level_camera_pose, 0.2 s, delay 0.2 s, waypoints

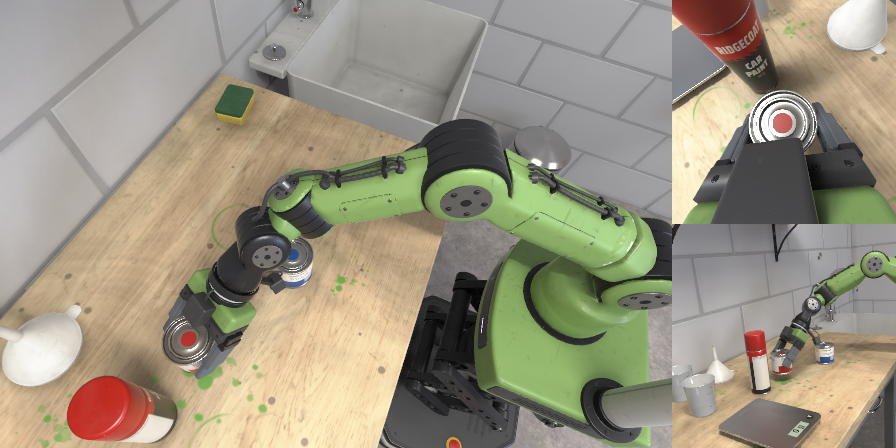R -169 609 136, -50 74 -45, -67 0 74, 78. Camera 1578, 7 86 51, 100 -8 0
R458652284450574455433500574078

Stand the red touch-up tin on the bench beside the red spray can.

R456654281450574455433500574064
